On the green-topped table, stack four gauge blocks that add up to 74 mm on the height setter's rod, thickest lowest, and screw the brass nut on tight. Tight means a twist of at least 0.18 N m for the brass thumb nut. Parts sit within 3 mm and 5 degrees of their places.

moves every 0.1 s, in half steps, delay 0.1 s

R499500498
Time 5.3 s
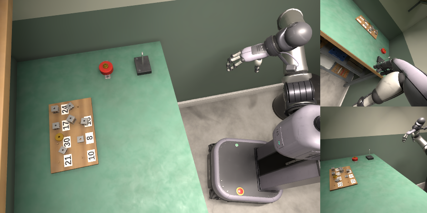C565 R583673368500600500400500506081t513490603i518589604m503590605r489590602e637671423

hold
Re501498502
Re503494505
Re504490507
Re505488509
Re505484511
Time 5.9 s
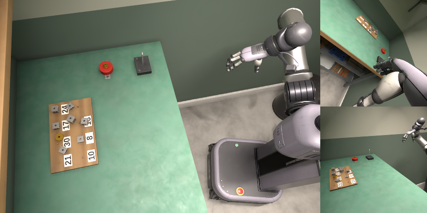C565 R583673368500600500400500506081t513490603i518589604m503590605r489590602e637670423

R499502498e507482512
Re507478512
Re507478512
Re507476512
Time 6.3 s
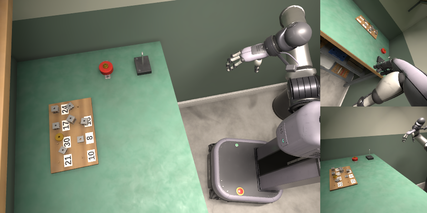C565 R583673368500600500400500506081t513490603i518589604m503590605r489590602e638667425

Re509476512
Re509474510
R501498498e509476510
Re508476508
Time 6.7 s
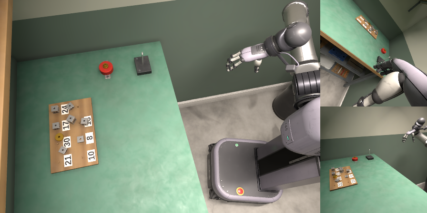C565 R583674368500600500400500506081t513490603i518589604m503590605r489590602e639662427

Re508478508
Re506482507
R499498498
Re505490503
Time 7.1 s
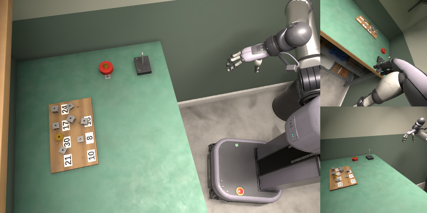C565 R584673368500600500400500506081t513490603i518589604m503590605r489590602e640659428

hold
hold
hold
hold
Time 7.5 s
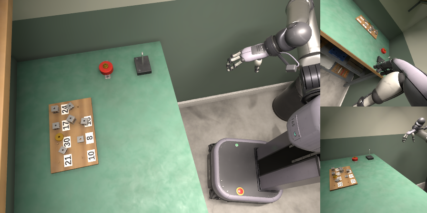C565 R583673368500600500400500506081t513490603i518589604m503590605r489590602e641657429

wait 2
Ri501500500r500487501
Ri502500500m501500500r500463494
Rm502500500r502447471
Rr502458456
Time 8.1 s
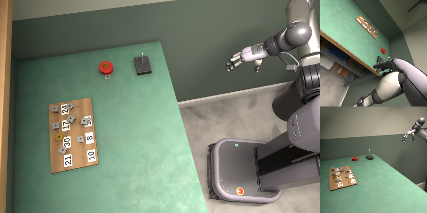C565 R583673368500600500400500506081t513490603i519589604m504590605r489564601e641657429

Rr502482463
Rr501496482
Rr500499494
Rr500500496 E499501
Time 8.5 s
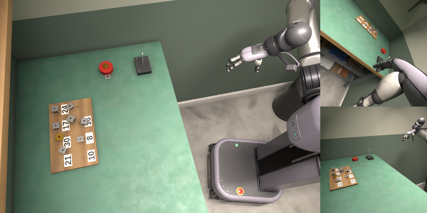C565 R583673368500600500400500506081t513489603i520589604m505590605r491534560e641657429

E486509
E459528
E425550
E397569
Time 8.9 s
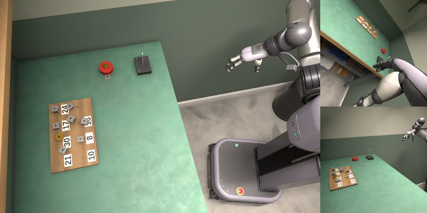C565 R583673368500600500400500506081t513489603i520589604m505590605r491534556e641657429

E385577
E392572
E418555
hold
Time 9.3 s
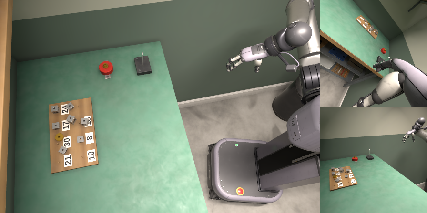C565 R583673368500600500400500506081t513489603i520589604m505590605r491534556e641657429

hold
hold
hold
hold
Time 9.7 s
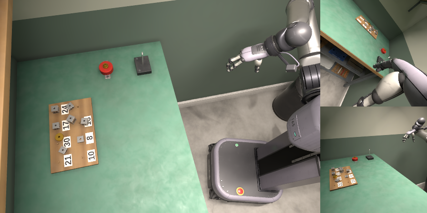C565 R583673368500600500400500506081t513489603i520589604m505590605r491534556e641657429

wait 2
B502500501
B508502504
B518506510
B529509516
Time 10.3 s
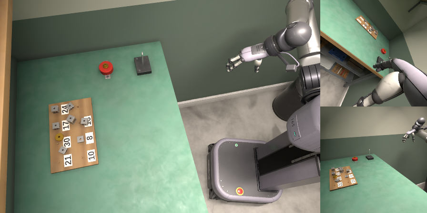C565 R583673368500600500400500506081t513489603i520589604m505590605r491534556e639657429

B540512521
B548514525
B554517529
B559519532
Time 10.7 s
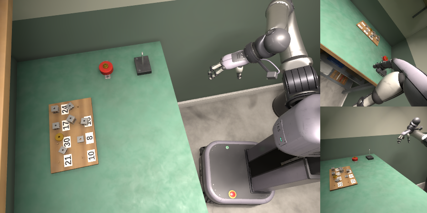C565 R563673359500600500400500500081t513489603i520589604m505590605r491534556e616657423

B562520534
B563520535
B562519534
B559518532
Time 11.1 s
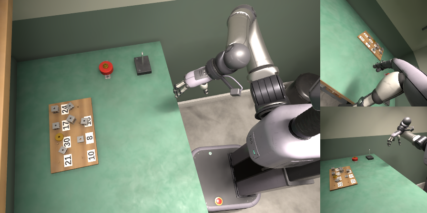C565 R532673341500600500401500490081t513489603i520589604m505590605r491534556e579657410

B554517530
B548515526
B540512522
B531509517
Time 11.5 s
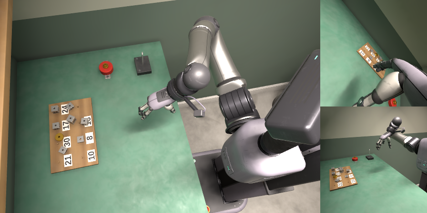C565 R509673324500600500402500481081t513489603i520589604m505590605r491534556e547657396

B521506511
B510503505
hold
hold
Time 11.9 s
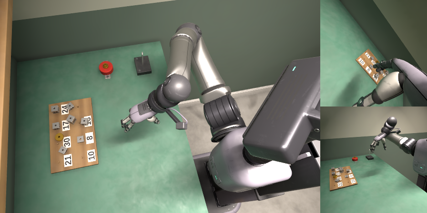C565 R496673314500600500403500477081t513489603i520589604m505590605r491534556e534657389

hold
hold
hold
hold
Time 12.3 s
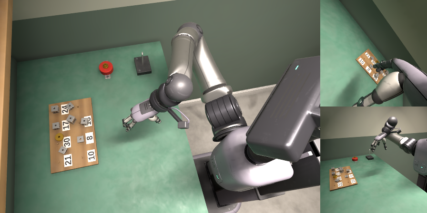C565 R497673315500600500403500477081t513489603i520589604m505590605r491534556e535657389

hold
hold
R498498497498500501500
R494498492494500502500
R486496485488502504500
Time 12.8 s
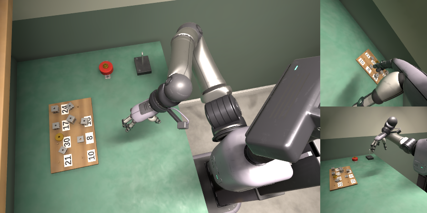C565 R497673315500600500403500477081t513489603i520589604m505590605r491534556e534657389

R477492480482502506500
R469488476474504509500
R463484470467504512500
R456478465461504514500
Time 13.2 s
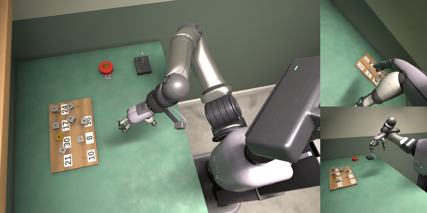C565 R494672312497600491403495478081t513489603i520589604m505590605r491534556e534658389

R450472463456504518500
R444466462450502520500
R440460463444502522500
R438452467441502524500
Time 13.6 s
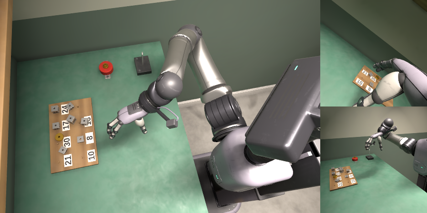C565 R485668305488594467403481483081t513489603i520589604m505590605r491534556e535661390

R437444472438500527500
R439438478436498531500
R442434486435494534500
R444430492438492537500
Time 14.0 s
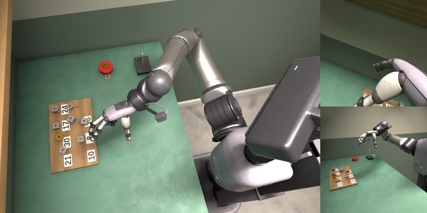C565 R474659300475574438407464493081t513489603i520589604m505590605r491534556e536665391

R449428496442488543500
R457432492452482546500
R466444485466476545500
R475460474482474543500
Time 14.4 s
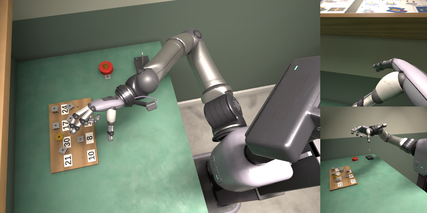C565 R465646298466543416418443504081t513489603i520589604m505590605r491534556e537668392

R481480462499472538500
R487500450512470533500
R490518443523468528500
R492536439531468524500e455472474
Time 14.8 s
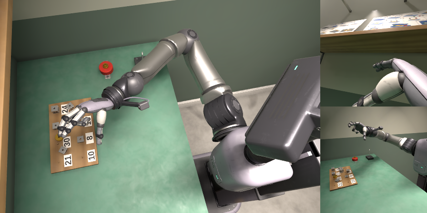C565 R461641293472531409433426495081t513489603i520589604m505590605r491534556e533665390

R493554440538468517500e453478470
R492574443544468509500e454478469
R491588454553470500500e456480468
R489598468557476492500e462480469
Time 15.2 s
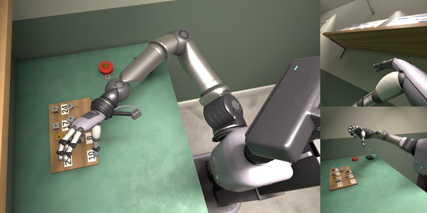C565 R460649283485546412445423469081t513489603i520589604m505590605r491534556e525661385

R488602487562482483500e467484472
R483604510567494472500e471486474
R475600534569508466500e479482478
R465592556571524462500e484484482
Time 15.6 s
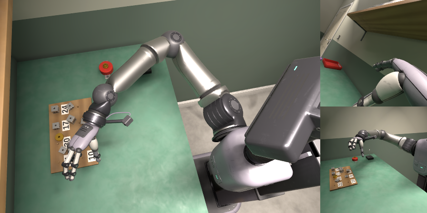C565 R459666281499573431445442439081t513489603i520589604m505590605r491534556e519658380

R458578577568540461500e488482484
R452560593564554462500e490486487
R448544604559566468500e492488489
R447528610552574476500e493490490
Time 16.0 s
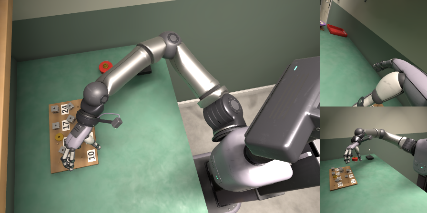C565 R453681293509592463425482436081t513489603i520589604m505590605r491534556e517656378

R450514610545580484500e497488492
R453502608537580490500e498488494
R458490601532578496500e498488494
R465484594528574501500e498490494
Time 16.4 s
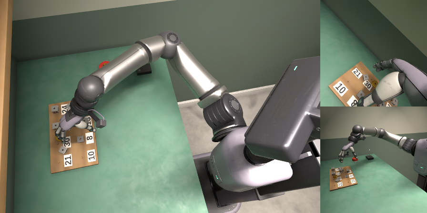C565 R444685311510598484404505472081t513489603i520589604m505590605r491534556e516654376

R471480584522568506500e498490494
R477480572518558507500e499492496
R483478560513550508500e499498498
R488482547510540507500
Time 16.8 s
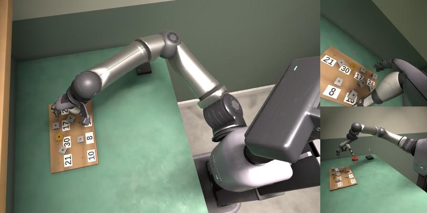C565 R438683327505600495401505512081t513489603i520589604m505590605r491534556e516652375

R492486533508528507500
R496490521506518505500
hold
R501496502
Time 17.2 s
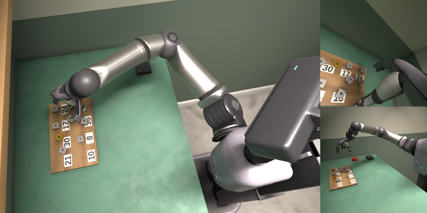C565 R436681334501600499405501531081t513489603i520589604m505590605r491534556e515652375

hold
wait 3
R502498496
R504496495
hold
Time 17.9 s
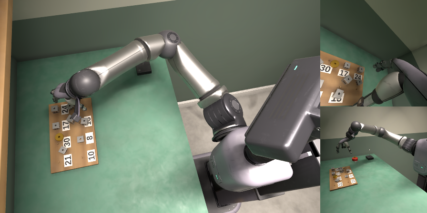C565 R436680334500600500405500532081t513489603i520589604m505590605r491534556e515652375

R503498498
hold
hold
R494516499t500505501i500492501m500495500
R486534498t500512501i500485501m500488500
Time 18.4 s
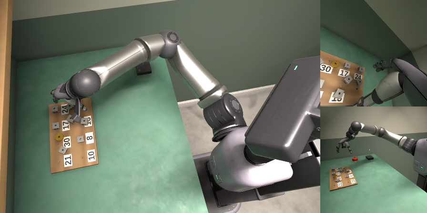C565 R437680334500600500405500532081t513489603i520589604m505590605r491534556e515652375

R474562499m500488500
R467580500t500512500i500489500m500488500
R463594500t500512500i500489500m500488500
R463594500498502501500t500513500i500488500m500488500
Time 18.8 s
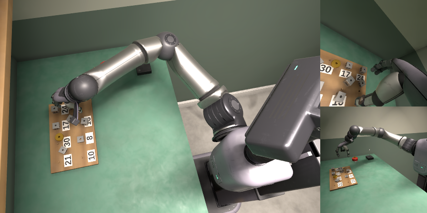C565 R433689334500600500405500532061t513502604i520574605m505577605r491534556e514654374

R469580498t500511500i500495500m500489500
R476560498t500504500i500496500m500495500
R486534498t500503500m500496500e491516494
R494516499t500502500i500497500
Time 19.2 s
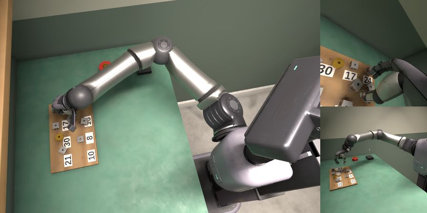C565 R428701334500600500406500533038t513514604i520564605m505564605r491534556e511657372

Rt501511498i500493499m500494498r500500498
Rt500502500i500498500m500498500r500500499
Rt500499500i500502500m500501500r500500501
Rr500500501
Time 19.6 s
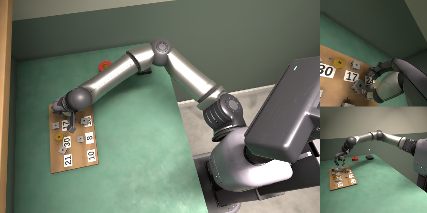C565 R426705334500600499406500533027t513520604i520559605m505560604r491534555e510658372

R502504499
R502516499500504500500
R500532500500508500500
R500544500500512500500
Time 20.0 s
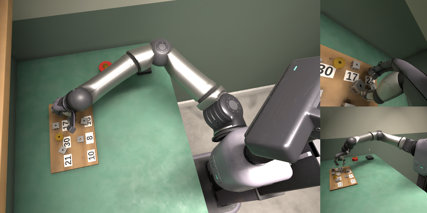C565 R426706334500600499406500533033t513517604i520562605m505562605r491534556e510658372

R500546500500512500500
R502542499
R502532499t500505500i500495500m500495500
hold
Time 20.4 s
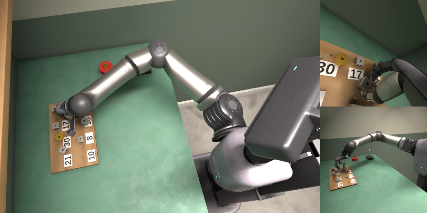C565 R426713334500600499408500539033t513517604i520562605m505562605r491534556e509660371

R502508499i500495500
R502502499t500504500i500495500m500495500
Rt500504500i500495500m500495500
Rt500499500i500495500m500495500
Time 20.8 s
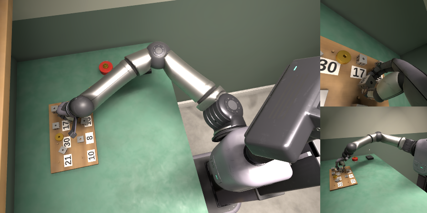C565 R426716335500600499408500539022t513522604i520556606m505556605r491534556e508661371

Rt500505499i500498499m500499499
Rt501513497i499496498m500497498r500500497
R502496499t502519494i499494497m500495497
R502480499t502517495i499493498m500494497
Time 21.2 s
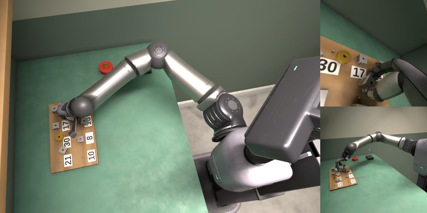C565 R426716335500600499408500539020t513523604i520555605m505555605r491534554e508661371

R503460500t501516495i499491498m500492497r500500498
R509438506r500500498
R522428516500496500500r500500498
R543426538500490500500r500500498e545500546
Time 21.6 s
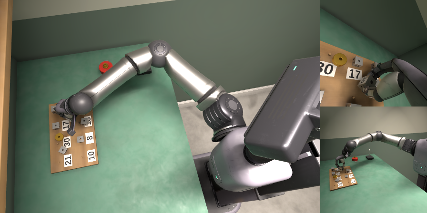C565 R427710335500600499408500539019t513524604i520555605m506555605r491534551e509659371

R564434562500484500500
R584444582500478500500r500501498
R594454592500474500500
R599462596500470500500
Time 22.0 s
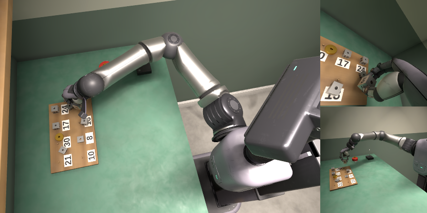C565 R435700344500600499405500532019t513524604i520555605m506555605r491534550e519660381

R600466597500470500500r500501498
R600470597502470499500
R600470597502470499500
R600470597502470499500
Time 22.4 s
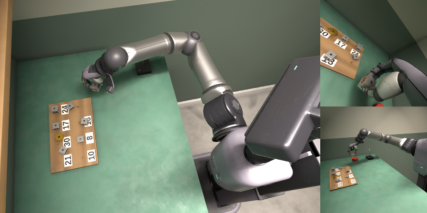C565 R453694362500600499401500514019t513524604i520555605m506555605r491536547e538670392

R602468599500470500500
R602468599499470498500
R602468599499470498500
R600470597499470498500
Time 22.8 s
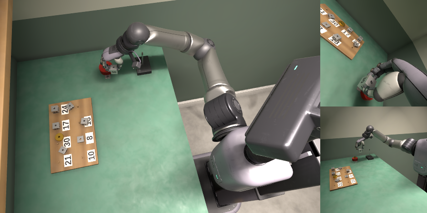C565 R469689379500600499400500497019t513524604i520555605m506555605r491536547e553683395

R600472597500470500500
R593476590500474500500
R583482580502480499500
R562492563
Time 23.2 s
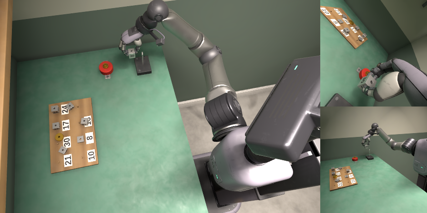C565 R485685395500600499402499482019t513524604i520555605m506555605r491536547e561691394

R545500544t502516495r500501500
R525504524
R513502510
hold
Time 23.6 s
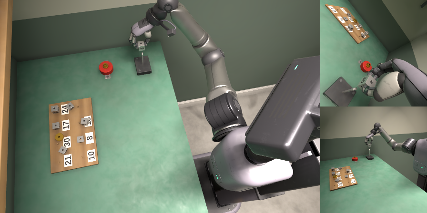C565 R492685402500600499402500478019t513524604i520555605m506555605r491537547e564693394

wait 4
R498498497
R496498498
hold
R498498497
